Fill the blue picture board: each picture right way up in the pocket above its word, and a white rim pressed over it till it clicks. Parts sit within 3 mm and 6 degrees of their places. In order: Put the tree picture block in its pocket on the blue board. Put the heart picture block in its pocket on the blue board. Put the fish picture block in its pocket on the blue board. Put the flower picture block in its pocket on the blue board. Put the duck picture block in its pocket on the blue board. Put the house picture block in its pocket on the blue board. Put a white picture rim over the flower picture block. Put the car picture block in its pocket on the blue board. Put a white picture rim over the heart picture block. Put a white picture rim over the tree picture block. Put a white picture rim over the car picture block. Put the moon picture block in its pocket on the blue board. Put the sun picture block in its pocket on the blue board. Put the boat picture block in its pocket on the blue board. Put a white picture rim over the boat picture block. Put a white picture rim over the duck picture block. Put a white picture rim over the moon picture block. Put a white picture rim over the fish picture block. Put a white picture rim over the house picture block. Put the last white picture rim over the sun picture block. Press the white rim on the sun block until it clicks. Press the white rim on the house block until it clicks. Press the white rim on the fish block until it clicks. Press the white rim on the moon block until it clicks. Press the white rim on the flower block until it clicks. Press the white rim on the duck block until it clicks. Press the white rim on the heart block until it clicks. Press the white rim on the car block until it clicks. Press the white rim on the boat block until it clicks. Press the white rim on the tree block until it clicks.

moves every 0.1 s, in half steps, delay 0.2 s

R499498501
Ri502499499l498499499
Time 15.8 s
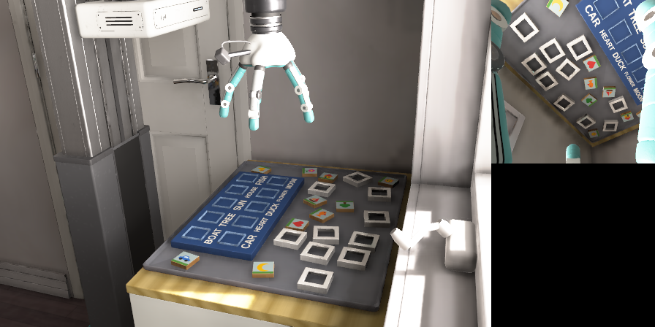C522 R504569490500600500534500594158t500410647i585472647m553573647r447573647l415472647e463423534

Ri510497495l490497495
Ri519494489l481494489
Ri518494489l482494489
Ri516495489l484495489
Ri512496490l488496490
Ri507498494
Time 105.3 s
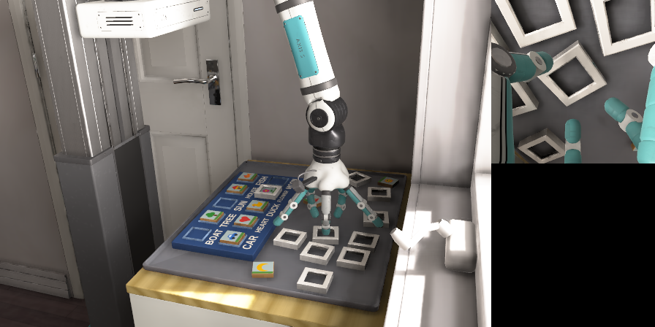C522 R534641506500600500513500599071t500456646i607465634m526535647r474535647l387464629e499484528

R499526499
R499522501
R499514501
hold
hold
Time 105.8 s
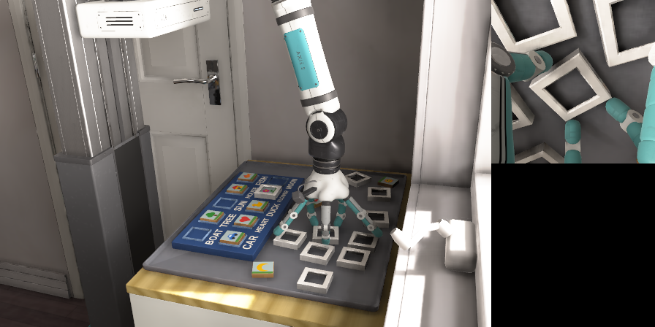C522 R534647506500600500513500599072t500456646i607465634m526536647r474536647l387464629e500490528

hold
Rt500503500i505499495m498497500r502497500
Rt500504500m497495500r503496500
Rt500504500r503496500
Rt500504500m497495500r503496500
Rt500499500m499499500r503496500
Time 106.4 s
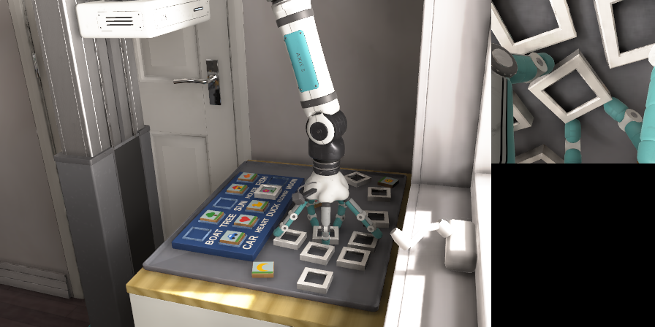C522 R534647506500600500513500599065t500459646i608465634m524532647r476533647l387464629e500490528

Rt500501500m499499500r501499500
Rt500505499i503499497m497496499r502497499l502500502
Ri500500499r501498499l505501504
Rt500506499i499500501r502497499l506502505
Ri499500501r502496499l505502505
R499494499m498496499l506502505
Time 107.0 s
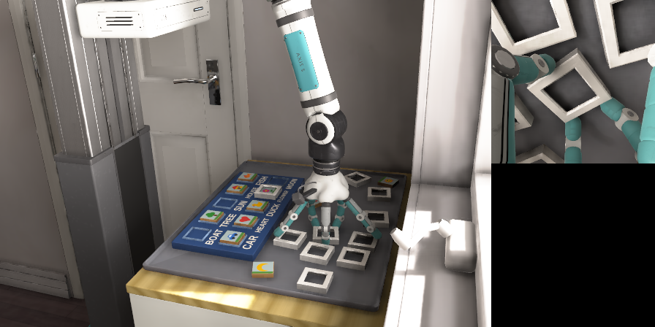C522 R534647506500600500513500599062t500460647i606466636m522531647r478531647l391465633e500490528

R497484500i499500500l506502505
R493470501500502500500r501496499l504501503
R486460503
R466456509500504500500i496501503m499495499
R441458515500508500500i494502504l501500500
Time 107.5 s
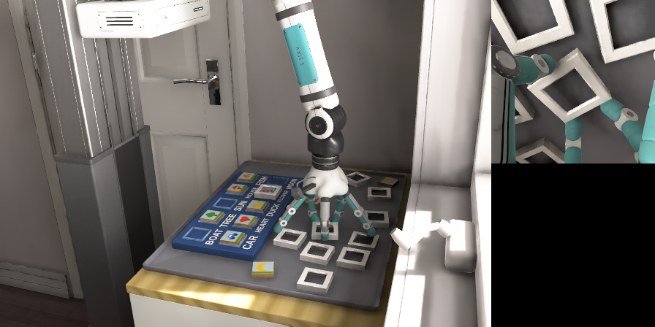C522 R533641507500600500514500599062t500460647i604466636m522531647r477531647l398467638e499485528

R415464524500512500500
R397472528500514500500i497501502l502501501
R386484531500516500500l503501502
R383498531500516497500
R391508528499514499500
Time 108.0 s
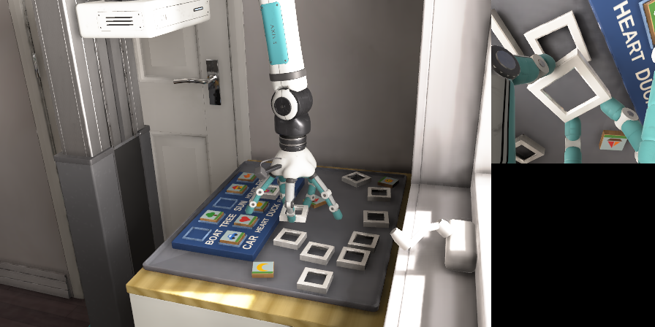C522 R510633513500600500525500597062t500460647i599468640m522530647r477531647l400467639e494471525

R406514525501512501500
R428516519503508503500
R455514512501506501500
R477508506
hold
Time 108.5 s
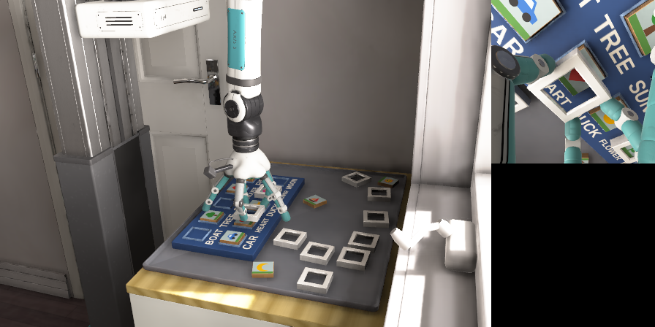C522 R489637519500600500534500594062t500460647i599468640m522530647r477531647l402468640e490472518

hold
hold
R499506501t500505498m500496499r500497499l499500499
R499514504t500504498i502500499m500497499l498499499
R499518504t500503499i503499498r499498499l496499498
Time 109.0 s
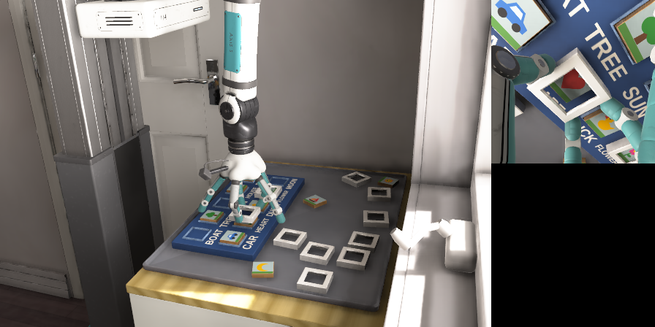C522 R488638519500600500535500594062t500460647i599468640m522530647r477531647l402468640e490473517

R499516501i504499497m500498499l496499497
R497512500i504499497l496499497
R499508499i504499497r500499500l496499497
Rt500503499i504499497
R499500501l497499498
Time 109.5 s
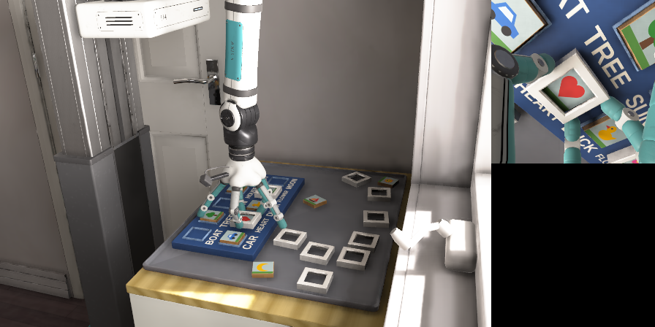C522 R488642520500600500535500594063t500459647i604466636m523531647r477531646l395466636e490478517

Rl498499498
Ri502499498m499498500
Rt500502500i501499499m500499500
Rt500501500i500500501r500499500l499500500
Rt500499500m501500500r500501500l500500501
Rm501501500r499501500
Rt500499500
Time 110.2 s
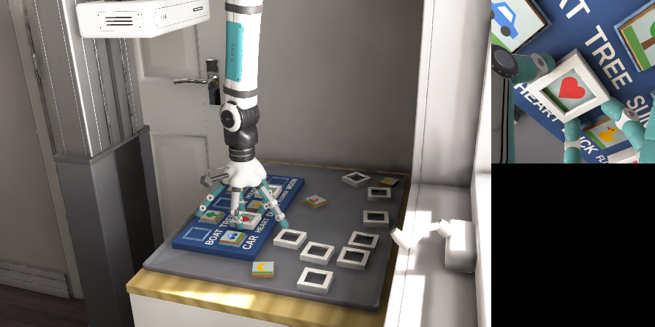C522 R488642520500600500535500594063t500459647i607465634m523531647r477531647l392465634e490478517

Rt500499500m501501500r499501500
Rt500497500m502503500r498503500
hold
Rt500499500i502499498m502503500l496499497
Ri504498496r499502500
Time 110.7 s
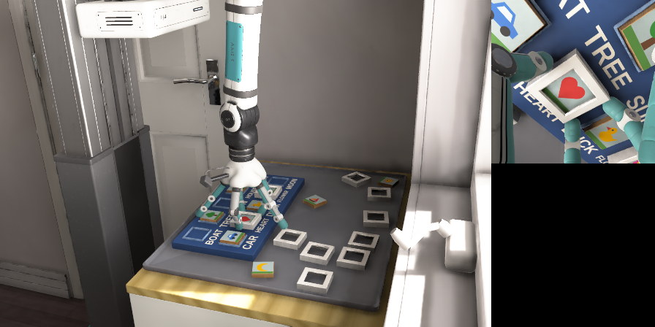C522 R488642520500600500535500594070t500456647i606466635m525533647r475534647l395466636e490478517

Ri505498495
R497488500i505499496l495498496
R500476500i503499497l496498496
R506464497500502500500
R515460490l497499497
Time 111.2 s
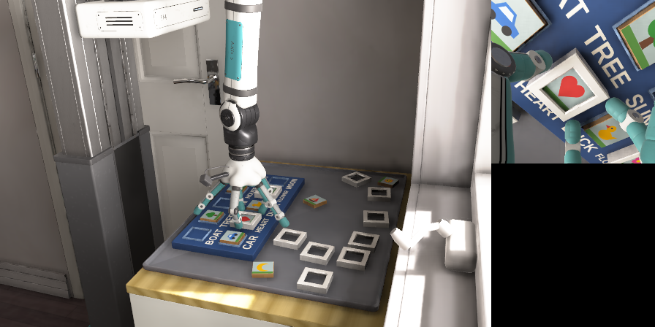C522 R488640520500600500535500594072t500456647i613464629m526535647r474536647l390464632e490475517

R534468477500504500500i502499498
R552482467499506499500i502499498
R570496457500506500500
R579504451501508501500i504499496
R574512455501508501500i504499496
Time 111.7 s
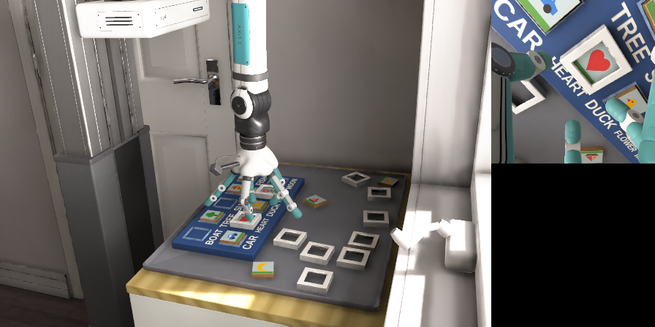C522 R499634513500600500538500592072t500456647i609464633m526535647r474536647l389464631e490470520

R562516463500506500500
R542516474499504499500i503499498
R524512484
Ri503499497
hold
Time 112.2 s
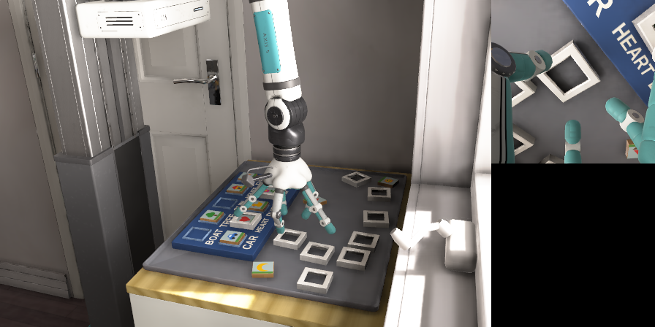C522 R513638504500600500543500590072t500456647i611464631m526535647r474536647l389464631e493477520

hold
R499512499
R500526497
R499534499
R499534501
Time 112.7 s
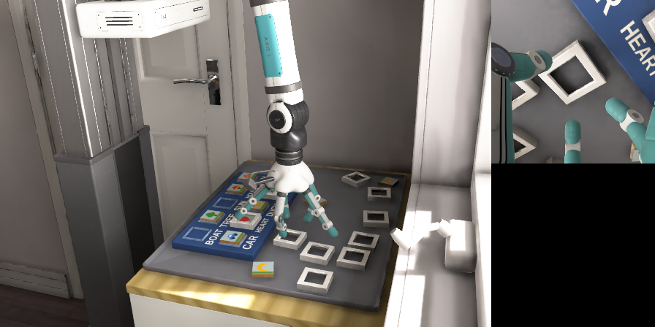C522 R514641503500600500543500590072t500456647i612463629m526535647r474536647l389464631e493480520

R499526501
R500516500
R497508500
hold
hold
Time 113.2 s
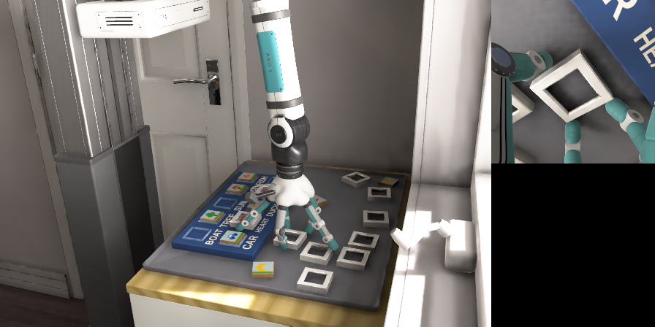C522 R514647503500600500543500590072t500456647i612463629m526535647r474536647l389464631e494486520

hold
R499496501t500504500m497497500r502497500
R496494501t500505500m496495500r503496500
R496496501t500505500r503496500
Rt500505500m497495500r503496500
Rt500501500m499499500r503496500
Rt500504499i499500501m498497499r502498499l499500499
